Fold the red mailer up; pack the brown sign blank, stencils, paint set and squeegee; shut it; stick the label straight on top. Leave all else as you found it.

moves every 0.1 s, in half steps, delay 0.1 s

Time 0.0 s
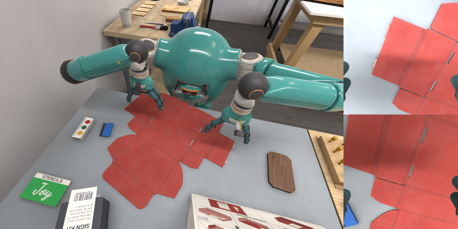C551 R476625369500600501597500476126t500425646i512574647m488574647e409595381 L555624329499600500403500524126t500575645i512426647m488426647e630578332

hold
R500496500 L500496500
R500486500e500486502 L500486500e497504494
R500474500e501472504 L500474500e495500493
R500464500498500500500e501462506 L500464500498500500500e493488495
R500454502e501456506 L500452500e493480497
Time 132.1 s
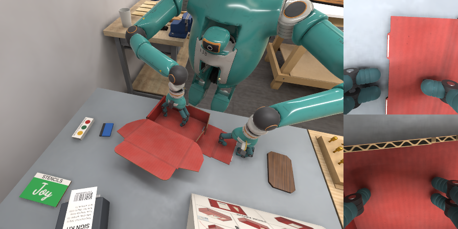C551 R509648365497600494586499448078t500452646i512547646m488547646e465583427 L567650328486599507413484547046t500532630i512469631m488469631e645568337

Ri500511501 L490502502
L488502504
L488502504500502500500
L488504504
L488504504500500500500
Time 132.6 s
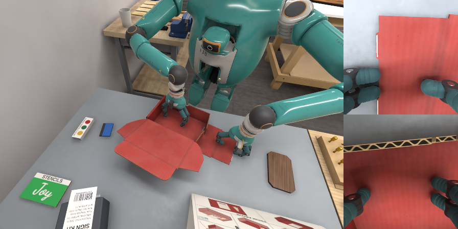C551 R509648365498600493586499448078t500452646i512547646m488547646e465583428 L565650329487599507413485548046t500532630i512469631m488469631e643569337

L502502498
Ri500512501 Li500503500m500503500
hold
Rt500499500 Lm500501500
Ri500512500
hold
L496504499
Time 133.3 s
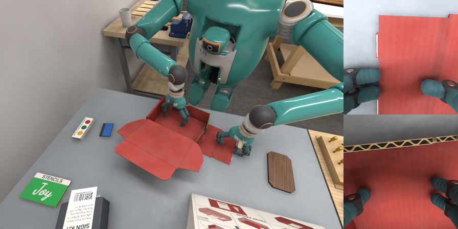C551 R509648365498600493586498448078t500452645i512547647m488547646e465583428 L565650329486599507413485547046t500532629i512469631m488469631e643569337

Ri500513500 L490504502i500501499
L487504504
L488500504502500502500m500502499
L490494502i500504499m500504499
L492490501m500505499
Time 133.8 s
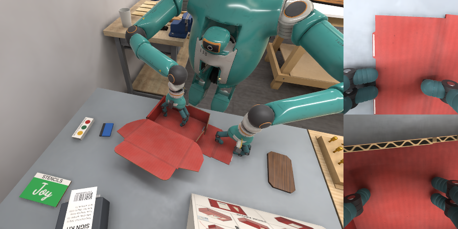C551 R509648365498600493586498448078t500452645i512547646m488547646e465583428 L564650330487599508413485547049t500532629i512466631m488466631e642569337

L490482502i500506499m500506499
L487476504m500507499
L485472507i500507499m500508499
Ri500514500 L479470508i500508499
Rt500498501 L473470511i500509498m500510498
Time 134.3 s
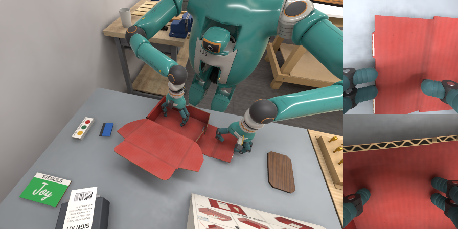C551 R509648365498600493586498448078t500452645i512547646m488547646e464583428 L563643330487599507413485547049t500532630i512466631m488466631e642566336

L468472513i500509498
L464476516i500510498m500511498
R500528502 L461482519i500510498m500511498
L472492513i500510498m500511498
L512516490i500509499m500510499
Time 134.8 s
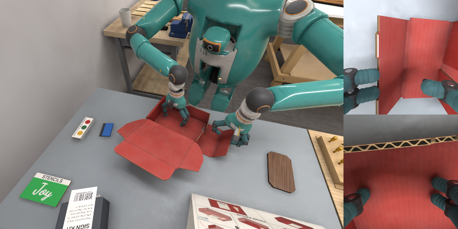C551 R509648365497600493586499448079t500451646i512547647m488547646e465583428 L557635333487599507413485547043t500532629i512472628m488472629e638564335

L546542472i500505501
Ri500514500 L550564469i500502502m500503502
Rt500498500 L535566478i500500502m500501502
L514548489i500497501m500499501
L498526498501500504500i500494501m500495501
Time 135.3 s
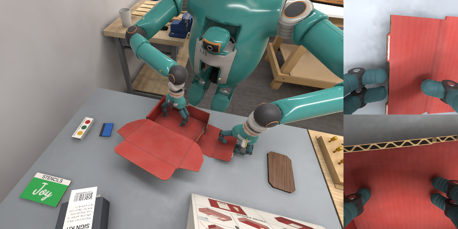C551 R509648366498600493586499448078t500452646i512548646m488547646e465583428 L567648328486599508413484547039t500532630i512476630m488477630e645567337

L483506507506500513500m500494501
Rt500497500 L475492510512500522500m500494500
L474488513514500524500i500498500
L470488515516500526500m500498500
L463490518517500530500i500499500
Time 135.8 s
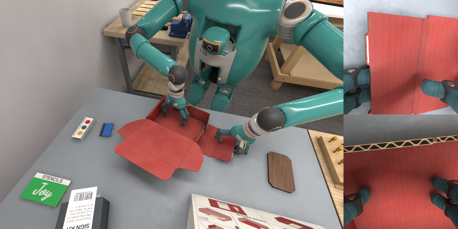C551 R509648365498600493586498448079t500452645i512548646m488547646e465583428 L561647331470594516417466545045t500532629i512470631m488470630e648570339

L462484514515500530500
L472470503512500522500
L477454494508500513500
L469440495e488476490
L454432502502500502500e473472484
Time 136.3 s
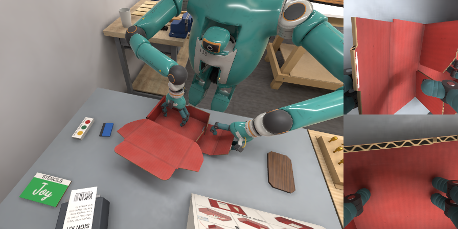C551 R509648365498600493586498448079t500452645i512548646m488547646e464583428 L551636334452584526426446540046t500532629i512469631m488469631e649570339

Rt500497501 L441436510
L433446513500500500500
R500528502502500502500 L428460516m500502499
Ri500513500 L432472517
Rt500496500 L446478517
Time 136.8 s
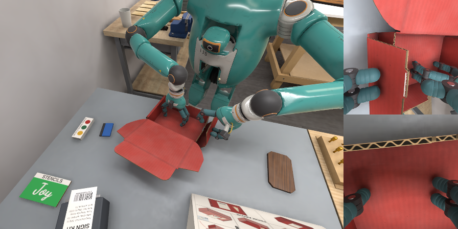C551 R509648365498600494586499448079t500452646i512549647m488547646e465583427 L534622338452584526426446540046t500532629i512469631m488469630e636567334

L458482517
L459494519497500494500
L455508522494500489500i500501500m500501500
Rt500497500i500511499 L455520522494500489500
L461530519494500489500m500500501
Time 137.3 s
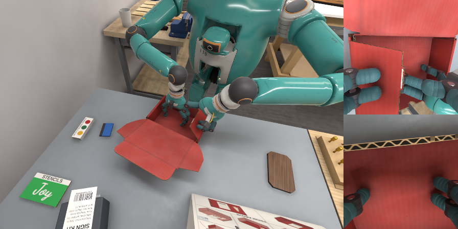C551 R509648365498600494586498448080t500451645i512550647m488547646e465583427 L522621344458588523423452542045t500532629i512469631m488470630e622566333

L468540513494500489500
Ri500509500 L477540510494500491500i500501500
L487526504i500501500m500499500
Ri500508501 L500504498500500502500
L516484489506500509500
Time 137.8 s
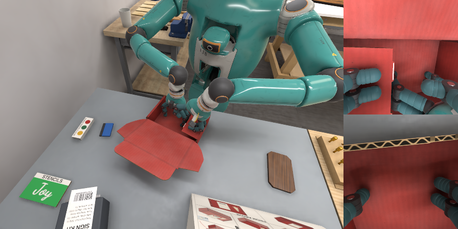C551 R509648365497600494586499448081t500451645i512550646m488547646e465583427 L517627346463591520421458544045t500532629i512470630m488470630e614568333

Ri500507501 L530470483509500515500
Rt500498501i500507501 L533464480511500516500
L538466475511500516500
Ri500506501 L559480464509500515500i500499500
L578492455506500511500m500499501
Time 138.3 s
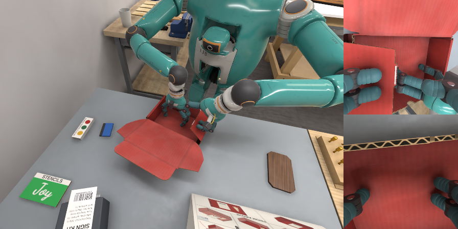C551 R509648365498600494586499448080t500451646i512550646m488547646e465583427 L528619340451583527427444540045t500532629i512471630m488470630e632567334

Ri500505501 L585496451506500511500
L583498452506500509500
Ri500505501 L578504455e562484520
Ri500505501 L574508457
Rt500499500i500504501 L572510458m500501499
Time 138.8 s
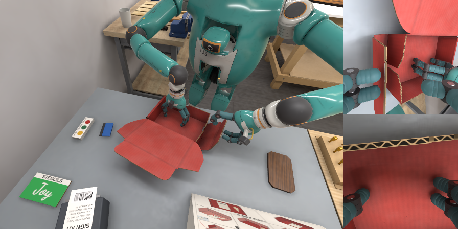C551 R509648365498600494586499448081t500451646i512549647m488547646e465582427 L551618328446579529431438538046t500532629i512470630m488469631e652564340

L568520460
L555546466502500500500
Ri500503501 L537562478
L516542489
Rt500500501 L503512495
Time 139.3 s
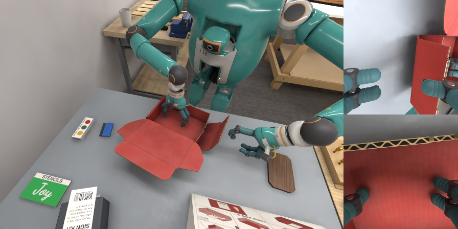C551 R509648365498600494586498448081t500450645i512549646m488547646e465583427 L564628321446578530431438537045t500532629i512470630m488470630e658566343

Ri500502502
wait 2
Rt500501500
Ri500501501
L498504498
hold
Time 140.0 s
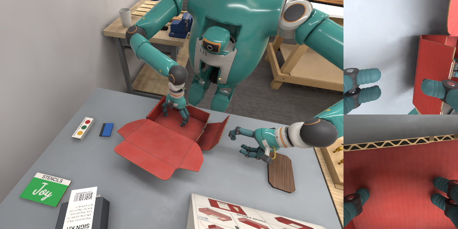C551 R509648365498600493586498448081t500450645i512549647m488547646e465583428 L564628321446579529431438537045t500532629i512470630m488470630e658567343

hold
Rt500502501i500500501
hold
Ri500499501 L490528502
L477562508
L455564522
L433536534
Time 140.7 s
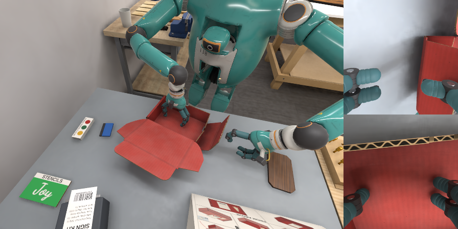C551 R509648365498600494586499448081t500450646i512549647m488547646e465583427 L561637323446579530431438537045t500532629i512470630m488470630e654573342

Rt500503500i500498500 L431512536
L442498530
L448492527
Ri500497501 L449490525e467496487
Rt500504501i500497502 L448490527498502498500
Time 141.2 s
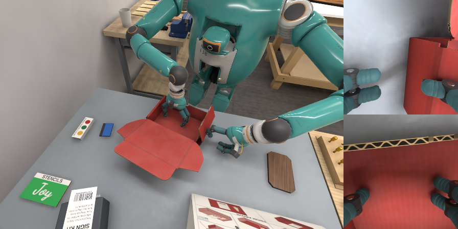C551 R509648365497600494586499448081t500450645i512549645m488547646e465583427 L544638332446578530431438537045t500532629i512470630m488470630e644575339

R497528505 L447488525497500494500
L448490527494500489500t500501501
Ri500497502 L444498530491500485500t500506504
Ri500497502 L459512523490500479500t500507505
Rt500505500 L481520509487500472500t500506505
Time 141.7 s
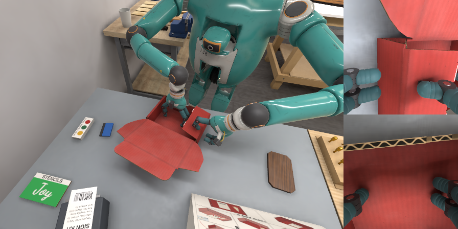C551 R509648365497600494586499448081t500450645i512549646m488547646e465583427 L532635338451583526427444540042t500528627i512470630m488470630e634573335

Ri500495502 L496520501485500470500
Rt500505500 L498520498485500470500
Rt500505501 L499518496487500472500
Ri500494502 L503518493489502473500
L507520493491502473500t500499500
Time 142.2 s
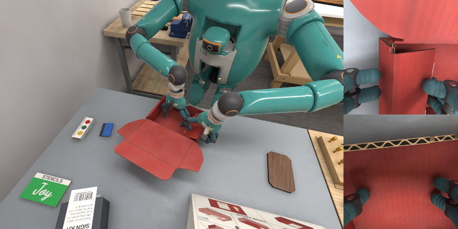C551 R509648365498600493586498448080t500451645i512550646m488547646e465583427 L530639339474595515416470545048t500534631i512470630m488470630e619570333

Rt500505501 L507520495493500473500
Rt500506501i500493502 L507520495494500475500t500498499
L507520495492502475500t500499500i500501500m500501500
L503520495495500481500t500497499
L501518496t500496499i500503500m500503500
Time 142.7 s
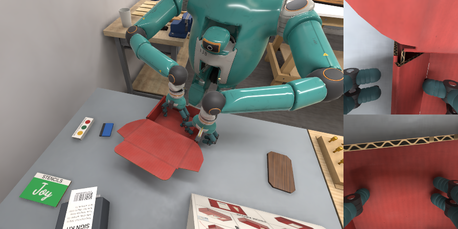C551 R509648365498600494586498448080t500451646i512549647m488547646e465583427 L533645338500600507412496548047t500534631i512470630m488470630e606569334

Ri500492501 L499512496
Lt500497499
Lt500496499i500503500m500503500
Rt500507500i500492501 Lt500496499i500503500
Ri500491501 Lm500503500
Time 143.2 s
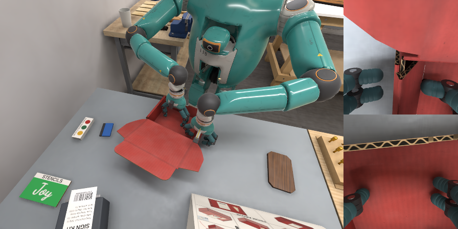C551 R509648365498600494586499448080t500450646i512549647m488547646e465583427 L533647338502600507412498548042t500531630i512473630m488473630e605570334

Lt500495499i500502500
Li500502500m500502500
Lm500502500
Ri500490501 Lt500495499i500502500
Rt500508500 L502502498500500500500t500495498m500502499
